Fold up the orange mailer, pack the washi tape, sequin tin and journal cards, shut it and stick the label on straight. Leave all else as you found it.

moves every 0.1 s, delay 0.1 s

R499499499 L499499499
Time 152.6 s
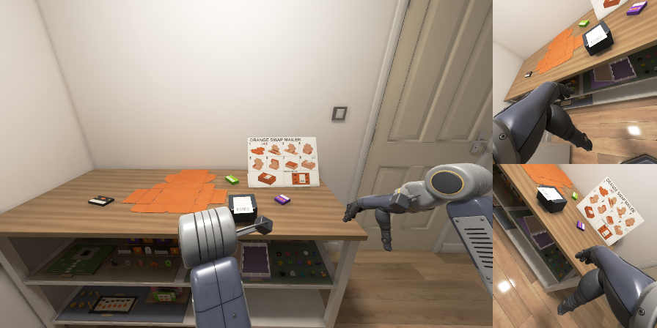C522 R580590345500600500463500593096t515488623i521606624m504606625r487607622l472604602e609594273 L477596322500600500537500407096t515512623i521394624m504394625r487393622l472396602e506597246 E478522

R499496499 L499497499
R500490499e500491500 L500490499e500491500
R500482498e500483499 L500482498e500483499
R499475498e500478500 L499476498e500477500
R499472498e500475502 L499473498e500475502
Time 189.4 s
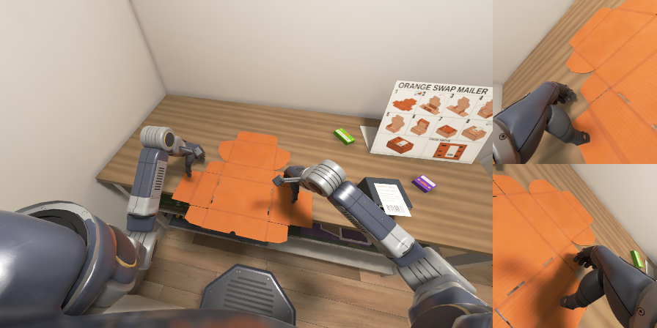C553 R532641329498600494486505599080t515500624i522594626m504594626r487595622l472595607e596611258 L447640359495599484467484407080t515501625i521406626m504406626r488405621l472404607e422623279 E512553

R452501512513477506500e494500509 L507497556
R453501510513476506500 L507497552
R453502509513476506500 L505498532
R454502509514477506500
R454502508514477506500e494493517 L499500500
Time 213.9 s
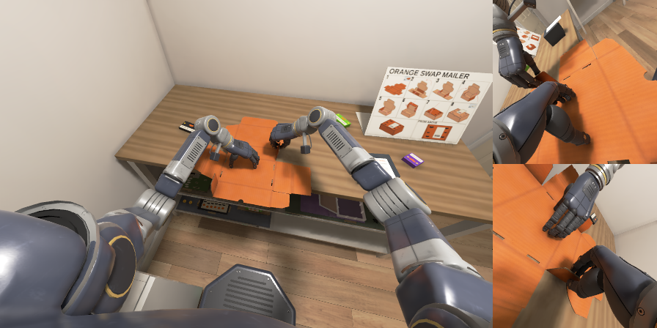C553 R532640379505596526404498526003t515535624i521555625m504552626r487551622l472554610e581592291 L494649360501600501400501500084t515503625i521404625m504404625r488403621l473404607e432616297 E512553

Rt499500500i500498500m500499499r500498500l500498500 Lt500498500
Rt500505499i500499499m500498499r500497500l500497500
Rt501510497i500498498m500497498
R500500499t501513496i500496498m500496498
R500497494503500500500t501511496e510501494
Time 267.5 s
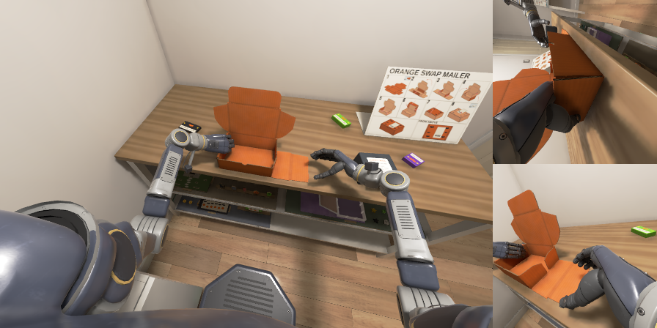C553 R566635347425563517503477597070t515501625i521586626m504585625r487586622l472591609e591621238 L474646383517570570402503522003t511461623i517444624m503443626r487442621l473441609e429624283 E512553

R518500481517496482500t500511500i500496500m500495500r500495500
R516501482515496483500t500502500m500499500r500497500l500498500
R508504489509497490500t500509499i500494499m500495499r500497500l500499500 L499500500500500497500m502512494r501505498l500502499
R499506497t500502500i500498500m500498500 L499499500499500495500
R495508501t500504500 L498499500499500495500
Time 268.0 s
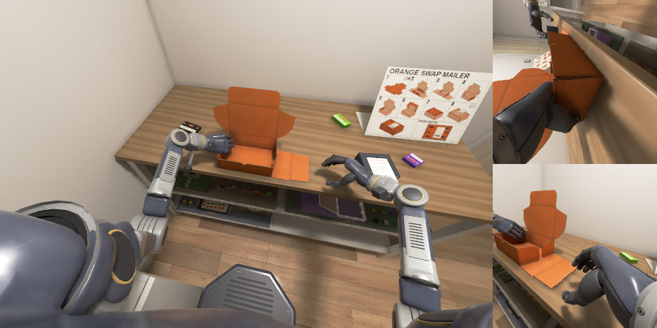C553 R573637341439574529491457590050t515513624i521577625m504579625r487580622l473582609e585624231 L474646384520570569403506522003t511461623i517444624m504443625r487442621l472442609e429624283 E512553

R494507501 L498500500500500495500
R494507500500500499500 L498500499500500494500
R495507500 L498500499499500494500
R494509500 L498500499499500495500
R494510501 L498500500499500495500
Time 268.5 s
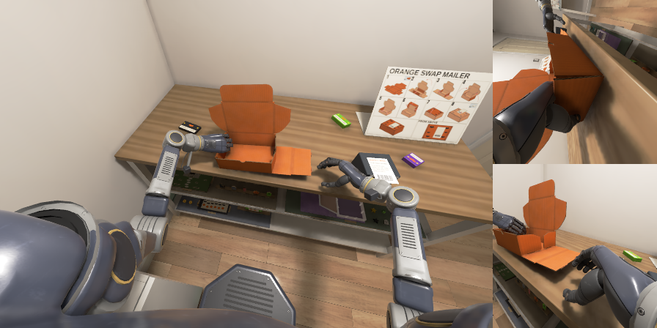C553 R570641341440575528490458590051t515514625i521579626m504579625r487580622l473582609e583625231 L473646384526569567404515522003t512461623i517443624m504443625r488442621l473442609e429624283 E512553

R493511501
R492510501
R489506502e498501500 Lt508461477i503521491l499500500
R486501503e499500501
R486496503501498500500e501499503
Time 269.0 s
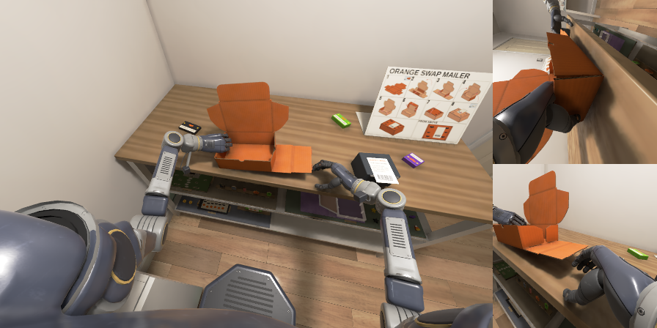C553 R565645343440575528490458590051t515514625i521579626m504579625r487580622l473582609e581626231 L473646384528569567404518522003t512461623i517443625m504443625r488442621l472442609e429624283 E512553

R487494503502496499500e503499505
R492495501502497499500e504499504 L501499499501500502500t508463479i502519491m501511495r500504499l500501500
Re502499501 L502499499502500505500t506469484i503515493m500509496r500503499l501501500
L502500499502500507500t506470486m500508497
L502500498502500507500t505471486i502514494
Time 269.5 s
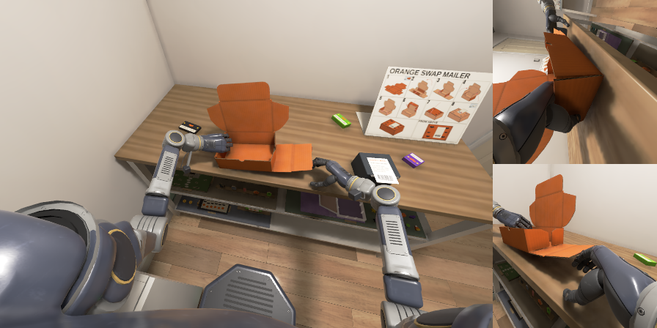C553 R561644344439574528486456589051t515514625i521579626m504579625r487580622l473582609e582626232 L473646384524569568403512522003t513461623i521443625m504443625r487443621l473442609e429624283 E512553

Ri501500500 L503500498502500507500t505469484
L503501498501500506500t505465481i498516493m501509496
L502501498501500504500t506462478i498519492m501511495r501503499l500501500
Lt506461476i499520491
L500500499i501521490
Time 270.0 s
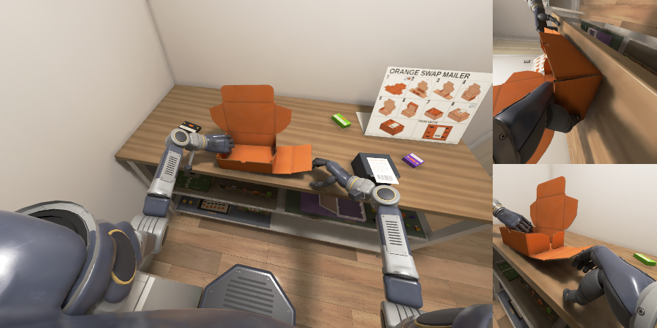C553 R561644344439574528487456589050t515514625i521579626m504579625r487580622l473582609e582626232 L474646383518569570403503522003t512461623i516443624m504443625r488443621l473443609e430624283 E512553

Ri500501499 Li503522490r500503499l500501500
L500499499499499500500t505469484i502519492m501509496r500502499
L503499498497498502500t500489496i498507498m500503499r500501500
L505498498494498505500t499501500i496500500m500499500r500499500l500499500
L506496499493498505500t499501500i498498500m500498500r500497500l500497500
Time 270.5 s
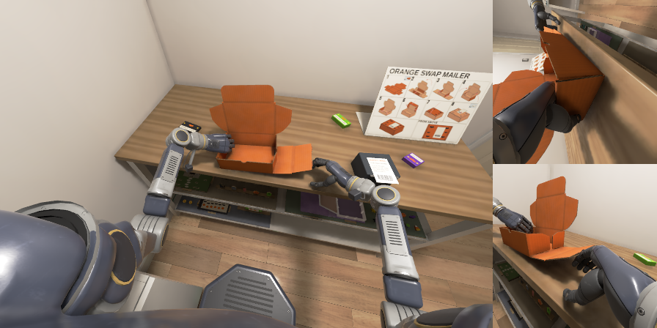C553 R561644344439574528486456589051t515514625i521580625m504579625r487580622l473582609e582626232 L475646383514573567402501520006t512464624i518443625m504443625r488444621l473444609e430623284 E512553

Ri500500501 L506495499492497505500t500502499i499496500m500496500r500496500l500495500
L506495498492497505500t500502499i499495500m500495500r500495500l500495500
L506496498493497505500t502512500i500487501m500490500r500489500l500488501e497491513
L505499498494498505500t503523500i501480501m500486500r500486501l500484501
L503502497495498505500t503527500i502478500m500483500r500482501l499481501
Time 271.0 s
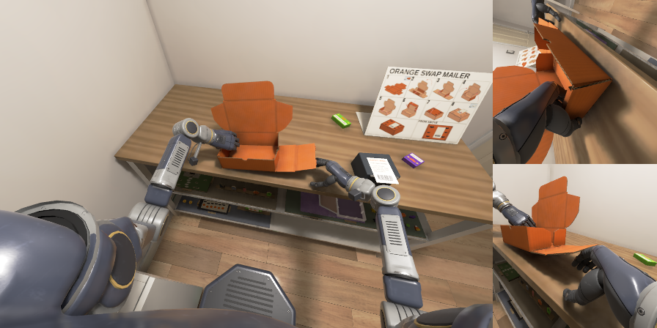C553 R561644344439574528486456589051t515514625i521580626m504579625r487580622l473582609e581626232 L478645382504583556401494516031t513477624i517429626m504431625r488431621l473430610e429619291 E512553

L503503496495498504500t501516500i502487500r500486501l500486500
L503503496495498505500t500505501i503495500m500490500r500489500
L503504496495498505500i502498500l500494499
L503505495495498505500
L503506494495498505500i503497500
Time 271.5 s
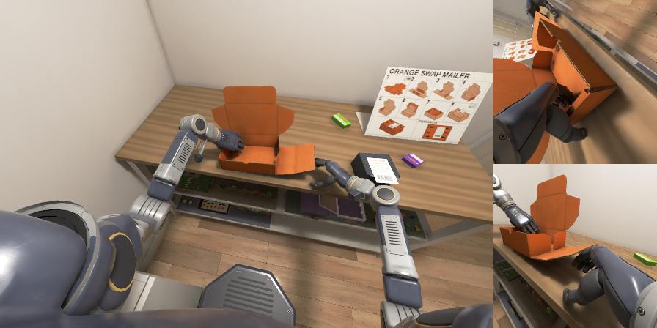C553 R561644344439574527486456589051t515514625i521579626m504579625r487580622l473582609e581626232 L479646381494587549402487512059t514491625i518418625m504416626r488415622l473414609e429617294 E512553

L503507495495499505500i503496500
L502505497i503495500
L500504497498500502500i504494501
L500504497499500501500i504493501
hold
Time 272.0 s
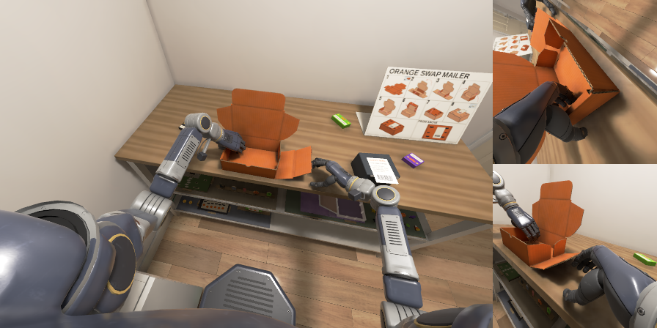C553 R561644344439574528486456589050t515514625i521579626m504579625r487580622l473582609e582626233 L479647380490589545402483511058t514491625i520419625m504416625r488415622l472413609e430616296 E512553

R500497500501498499500 Li504492500
R498487505505491496500i500500499 Li504492500
R496476510510483493500 Li504491500
R487471512513481492500i500501500
R478472511514482492500i500502500 Li504491500
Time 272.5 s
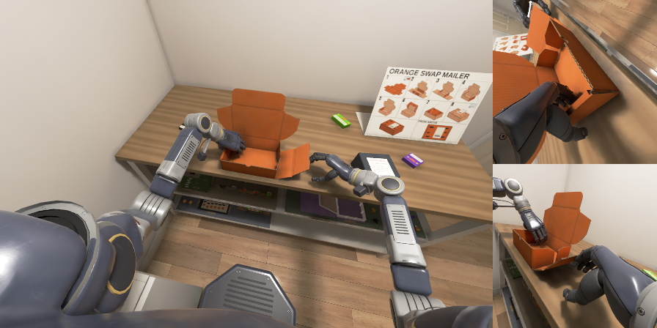C553 R559636347440576525465448578050t515514625i521578625m504579625r487580622l473582609e589621241 L479647380490589545402483511059t514491625i521418625m504416625r488415622l472413609e430616296 E512553

R471475511514481493500
R469479513514479493500
R467485514513479493500 Li504490500
R466490514513481492500e503482537 Li504490500
R472494513517487490500i501502501 Li503490499
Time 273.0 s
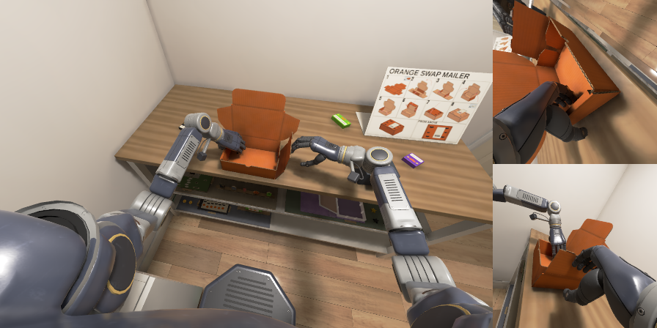C553 R542626355443579522433439544050t515514625i521579625m504579625r487580622l473582609e593612259 L479647380490589545402484511059t514491625i522417626m504416625r488415622l472413609e430616296 E512553

R480497513522493488500
R481500515521494485500 Li503490499
R478502517518492481500 Li503490500
R478504516514495476500 Li503490500
R480507513511500474500e505483517
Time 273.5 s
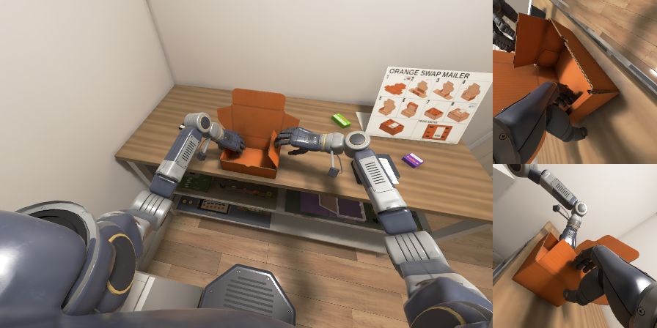C553 R532626364465583543411455513050t515514625i522579626m504579625r487580622l473582609e591608269 L479647380490589545402483511060t514491625i522416625m504416625r488415622l472413609e430616296 E512553

R483510510510505474500i499502500
R486513508511508474500
R490517506514510477500 Li502490500
R494520505515510480500i500501500
R497514502510507488500
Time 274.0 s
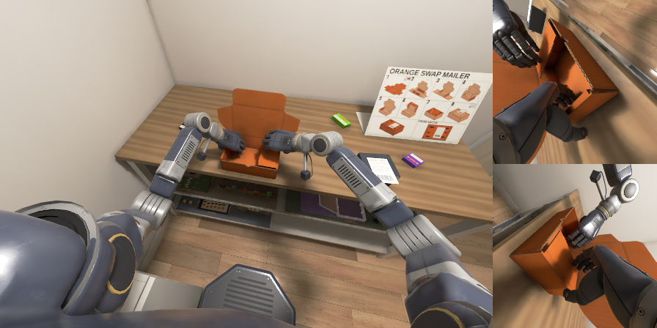C553 R527634369510577563403494522051t515514625i520581625m504579625r487580622l473582609e593605272 L479647380490589545402484511060t514491625i521415625m504416625r488415622l472413609e430616296 E512553

Li502491500
R501501500501500499500i501499500
hold
hold
Ri500498500
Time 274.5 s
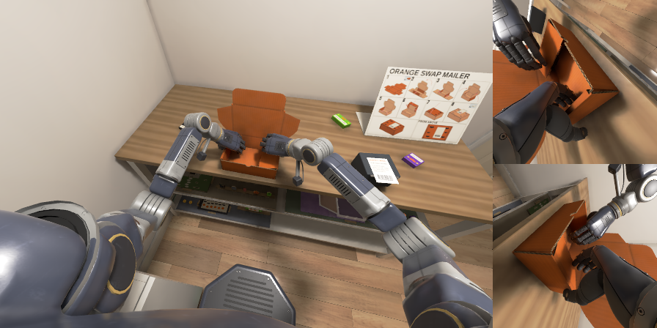C553 R527635370514574566403497523051t515514625i521581625m504579625r487580622l473582609e592606271 L479647380490589545402484511060t514491625i521415625m504416625r488415622l472413609e430616296 E512553

hold
R502505500501502498500t500505500i500495500m500495500r500495500l500494500
R504514502504504496500i500495500
R505519502506504495500t500505500m500495500r500495500l500494500
R505516501t500499500i500495500m500495500r500495500l500494500
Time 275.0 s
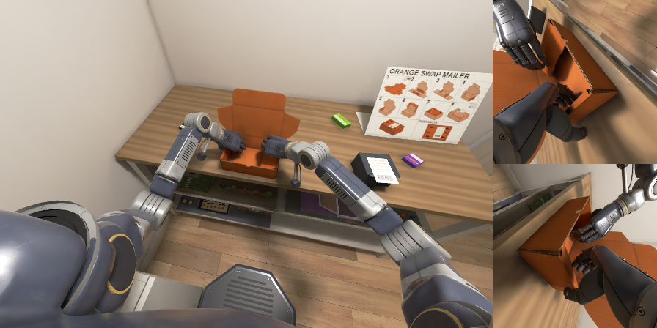C553 R528639370520570568404500527043t515518625i521577625m504575625r487575622l473576609e590609269 L479647380490589545402484511060t514491625i521415625m504416625r488415622l472413609e430616296 E512553

R506511499501500500500i500501500m500495500r500495500l500494500
R507506498500498502500m500495500r500495500l500495500 Li503492501
R507503497501494505500m500495500r500495500l500495500
R506501497502490508500t500501500i501500500m500499500r500498500l500498500
R507499497503489510500t501509499i501495500m500497499r500499500l500501500
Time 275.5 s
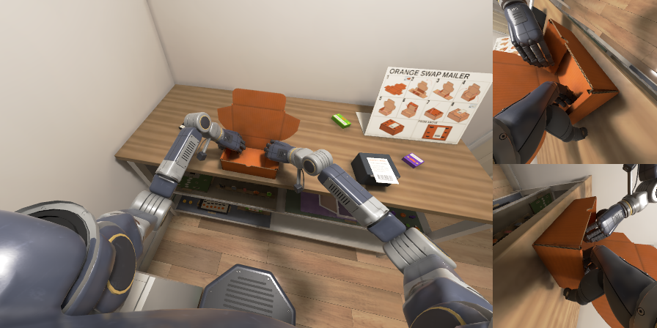C553 R530642370509569572402493519043t515516625i521579625m504570626r488568622l473568609e594608266 L480646380491589545402484511060t514491625i521415626m504416625r488415622l472413609e430616296 E512553

R508497498503489511500m500498499 Li503492499
R508497498503488511500t500509499i500493499m500497499r500499500l500501500
R507496498503488512500t500507499i500492499m500496499r500498500l500498500
R505496498503490510500t500507499i500492499m500496499r500497500l500497500e491510496 Li502497499
R502497499502495505500t500507498i500492499m500496499r500497500l500497500 Li502498500
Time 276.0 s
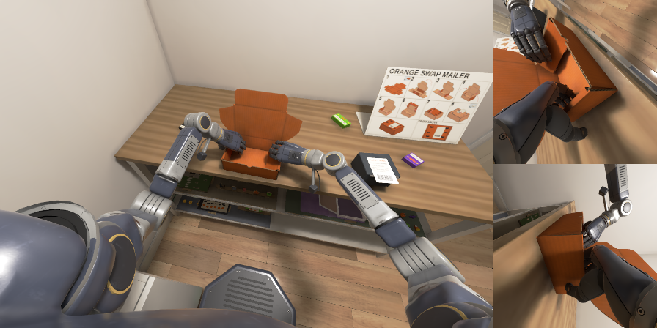C553 R532641368481564574404473498029t516527624i521575625m504566625r488566622l473568609e593611261 L480646380491589545402484511062t514491625i521411625m504416625r488415622l472413609e430616296 E512553

Rt500508498i500492499m500496499l500497500 Li502499500
Rt500509498i500491499m500496500r500498500 Li502500500
Rt500510498 Li502501500
Rt500512497i499491498m500496499r500498500l500498500 Li502501500
Rt500514496i499490498m501495498r500498500l500498500 Li502502501
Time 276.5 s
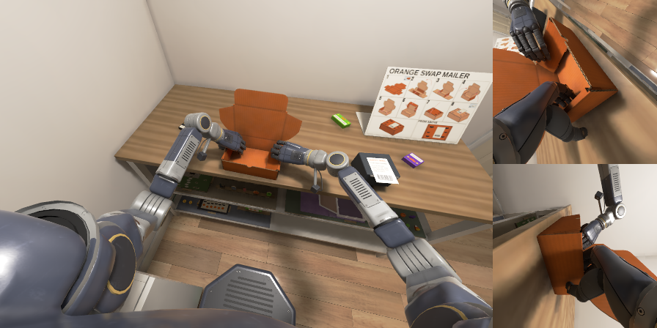C553 R532640368479564574404472497024t516529623i521571625m504563625r488563622l473565609e593611261 L480647380491589545402484511062t514491625i521412625m504416625r488415622l472413609e430616296 E512553

Rt500515496i499490498m501494498r500498500l500498500
Rt500515495 Li502503501
Rt501516495i500491498m500494498r500499500l500499500 L498506499i502503500
Rt501517495m500493498r500498500l500498500
Rt501517495i500492498 Li502503500
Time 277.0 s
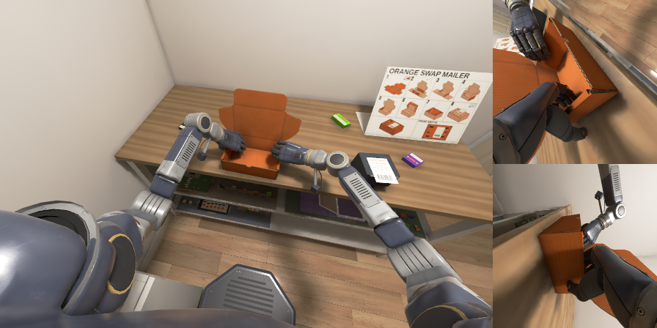C553 R532640368479564574404472497016t515533623i521565625m504561625r488561622l473563609e593611261 L480647380491589545402484512060t514491625i521415625m504416625r488415622l472413609e430616296 E512553

Rt502518494i500492498m500492497r500498500l500498500
R498500500499503497500t502518494i500491498m500490497r500498500l500498500
R495502501497510491500t503519493i500490498
R494503502496514487500t503521492m500490496r500498500
R493504501497513488500t503524490i499490497m500490496r500498500l500498500e510478517
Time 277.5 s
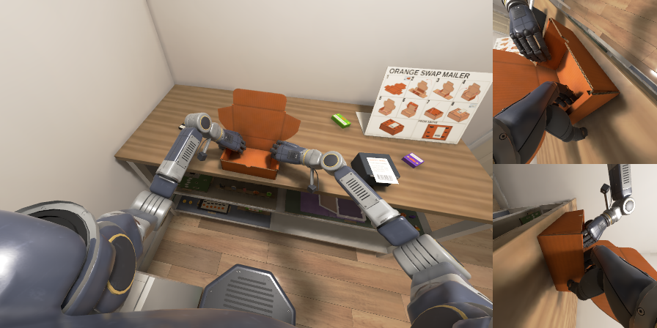C553 R531641369496568573402483510013t515533623i521562624m504559625r488558622l473560609e598605265 L480647380491589545402484511060t514491625i521416625m504416625r488415622l472413609e430616296 E512553

R493506502497512489500t504526489i499490497r500498500e497492514
R496505501498506494500t504528488m501491497e495500508
R499504500500497502500t505530487e503497501 Li502500501
R503504499501492507500t505532486i500491498 Li502499501
R505503498501491509500
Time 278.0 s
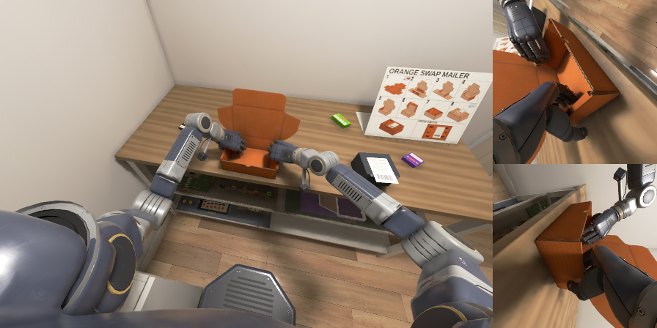C553 R531641369501568573402487513012t515533623i521562624m504558624r488556622l473558609e599602267 L480647380491589545402484511059t514491625i521418625m504416625r488415622l472413609e430616296 E512553

R505502498502491509500t505532485i500489496m500490496 Li502498501
R504502498502490509500t505531485i499486495m501488495r501494497
R503501498502492507500t505531485i499484494m501486494r501493497 Li502497501
R501501499501496504500 Li502497500
Rt506532484i500483493m500485493
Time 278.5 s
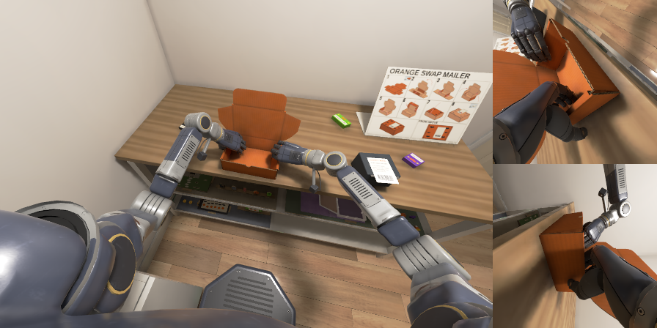C553 R532641369482564575403475499012t515535623i520564625m504560626r488557622l473558609e595609262 L480646380491589545402484512059t514491625i521417626m504416625r488415622l472413609e430616296 E512553

hold
Rt506534483i500481493m501484493
R500501499499503498500 Li502497500
R499501499498507494500t506535481m502484492r501492497e513483507
R498502499497510491500t506536481i498480492m501483492
R498503499496511491500e514472516 Li502497500
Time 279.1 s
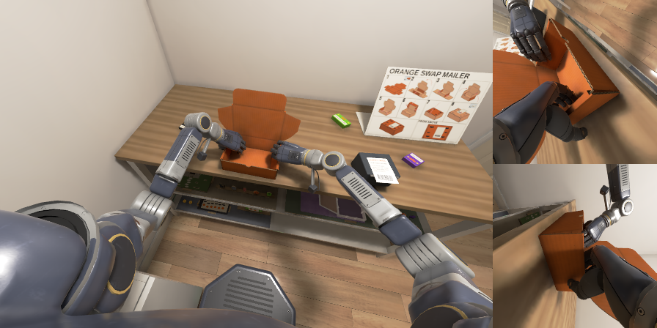C553 R532641369492566574402481506012t515535623i522563625m504560626r488557622l473558609e600602266 L480647380491589545402484511060t514491625i521416626m504416625r488415622l472413609e430616296 E512553

R498504499497511491500e503486512
R498504500497510491500t507537479e493502507
R499505500497511491500i501483494m502485493r500495498e486513504
R500505501497511491500e483517503
R502505500498505497500t507540478r500497499e493508500
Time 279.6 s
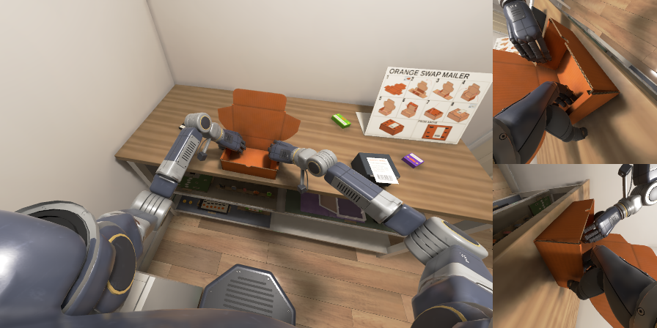C553 R531641369516569571403497524012t515533624i521561624m504558624r488554621l473558609e597602270 L480647380491589545402484511060t514491625i521416625m504416625r488415622l472413609e430616296 E512553

R504505498500496504500i499485495m501486494r500499499e508493497
R506505497501491508500e514489495
R506505497501491509500e509497492 Li501497500
R506505497501491509500t507539478i499483494r501495498e499512487
R505504498502490510500e488526483
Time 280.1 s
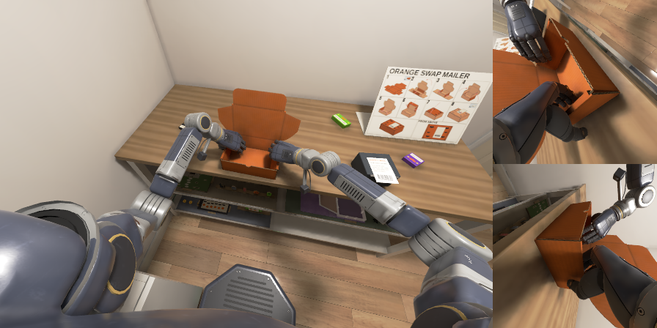C553 R531641369501568573402487514011t515534623i521562625m504559625r487556621l473558609e601601266 L480647380491589545402484511060t514491625i521416625m504416625r488415622l472413609e430616296 E512553

R505504497503487512500t507537480i499482493m501484492 Li502497500
R504503497503489511500
R502502498i499480492m501482491r501492497
hold
hold
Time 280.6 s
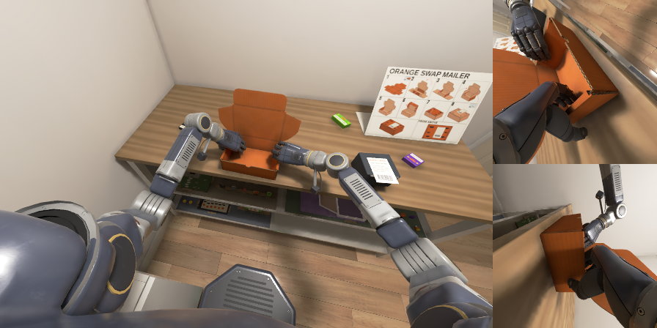C553 R532641368480563575404472498011t515536623i520564626m506561626r487558622l473558609e595610261 L480647380491589545402484512060t514491625i521415625m504416625r488415622l472413609e430616296 E512553

R498506499497506495500t505528487i500483494m499484492
R497509500496512489500t504521492i500488496m498486493r501493497 Li502498501
R497511500496512489500t504516495i500491497m498487494
R498514501496510491500t504514496i500493498m499489495r501495498e509477517
R498515501496510491500t502512496m501494498r500498499e496495511
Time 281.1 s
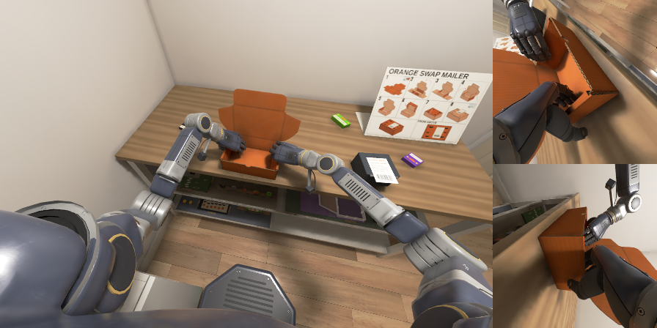C553 R532641369500567574402485513012t514534624i520563625m503559625r487556621l473558609e601599268 L480647380490589545402484511060t514491625i521415625m504416625r488415622l472413609e431616297 E512553

R498518502495511490500t502511497e484515504
R499520503494512489500t503511497i500495499m501495499
R501518503495511490500t504510497i501495499r501499500
Ri501496499
Rm501495499
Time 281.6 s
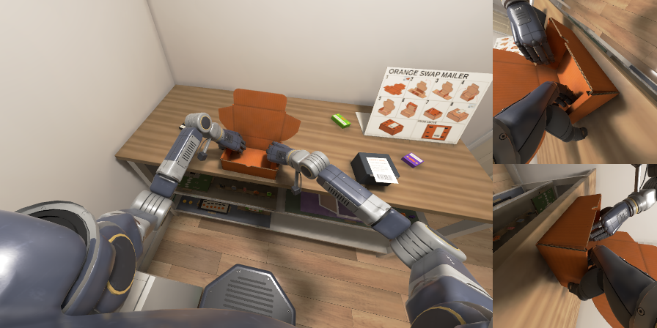C553 R531644370523568570405502530017t511529624i521563625m503559625r488556621l473558609e594607270 L480647380491589545402484511060t514491625i521415626m504416625r488415622l472413609e431616297 E512553

Rt505512498i500496499 Li502499501
hold
R505511501t506520494i500491497m500492497r500498499 Li502499500
R506508500498499500500t508534485i500484494m501488495r500496499
R506506500498497503500t509543478i499479491m501486493r500495498
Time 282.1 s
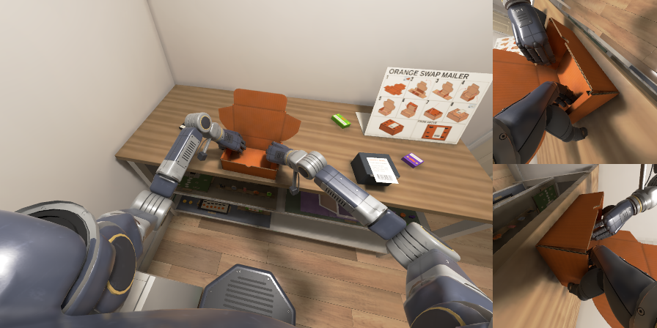C553 R531644370523568570405502530017t511530624i521563625m503560626r488556621l473558609e594606269 L480647380491589545402484511060t514491625i521415626m504416625r488415622l472413609e431616297 E512553

R505505499499494506500m501485493 Li503500500
R505504498500492507500t508540479r501494498
R505503498501492508500i501478491r501493497
R505502499501492508500t508538481e510490498
R504501499501492508500e500509490
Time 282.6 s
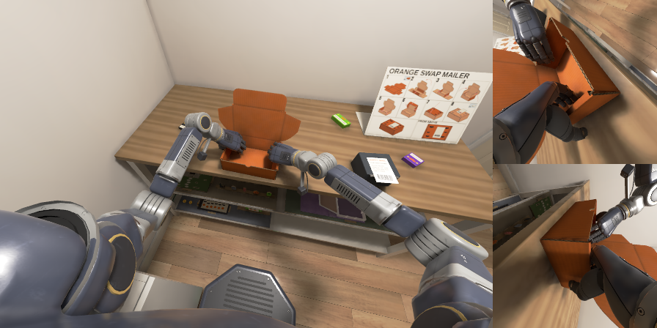C553 R531644369506568573402490517009t512536622i520560624m503559625r487557622l473558609e601598268 L480646380491589545402484512060t514491625i522416625m504416625r488415622l472413609e430616296 E512553

R502500498502491509500t507533483i500484493m501486494r502491496l500498500e491522485
R502498498502491510500t507533483i500486494m501486494r502490496l501496499 Li501498501
R502497498502492509500
Li501497501
Li501498500
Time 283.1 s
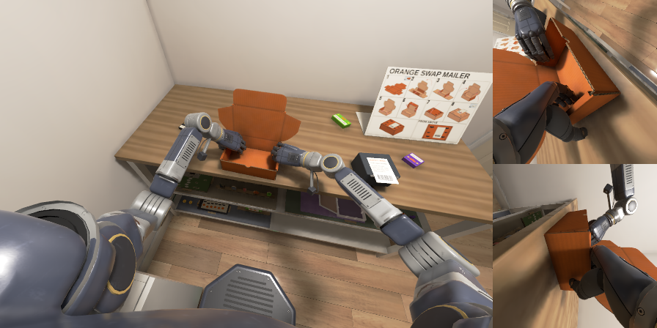C553 R532644368486566574403477503004t512537622i522556623m503555625r488557622l472559609e597607263 L480647379491589545402484512060t514491625i522416626m504416625r488415622l472413609e430616296 E512553

hold
hold
R500504498t505532484i498488495m502488494r500493497l502497499
R500510498501499502500t504525490i499492497m502491495r500494497
R500516498t503517494i499496499m502493496r500495498
